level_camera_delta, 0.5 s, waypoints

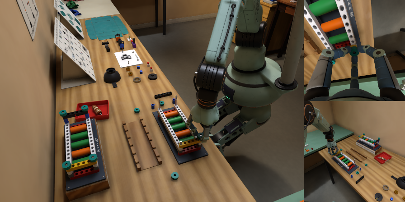R 164 603 531, 0 100 0, 89 0 -45, 19, tips 0 -18 146, 15 8 146, -15 9 146. Base. Camera 683, -2 64 77, 100 3 0

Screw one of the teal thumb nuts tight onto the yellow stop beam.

R500499500500632500485t500515493i479489488m518488489 B500500500
